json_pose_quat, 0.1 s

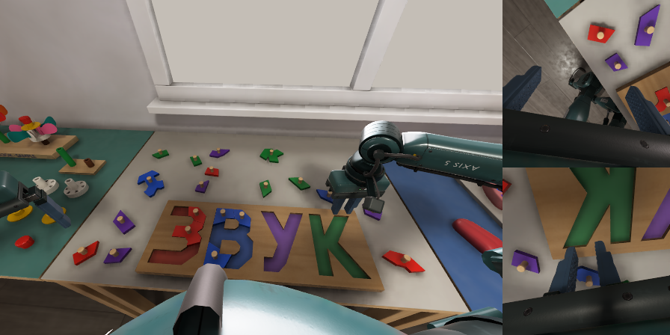R 347 -296 75, 1 0 -100, 14 99 0, 24. L 337 347 169, -1 0 -100, 48 -88 0, 110. Base. Camera 110 -15 489, 71 -14 -69, -19 -98 0
{"right": {"position": [0.347, -0.296, 0.075], "rotation": [0.003, 0.069, 0.998, -0.002], "gripper": 0.024}, "left": {"position": [0.337, 0.347, 0.169], "rotation": [0.001, -0.968, -0.250, 0.002], "gripper": 0.110}, "base": [0.000, 0.000, 0.000]}

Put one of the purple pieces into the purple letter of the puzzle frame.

{"right": {"position": [0.353, -0.362, 0.073], "rotation": [0.003, 0.145, 0.989, -0.002]}, "left": {"rotation": [0.002, -0.968, -0.249, 0.002]}}
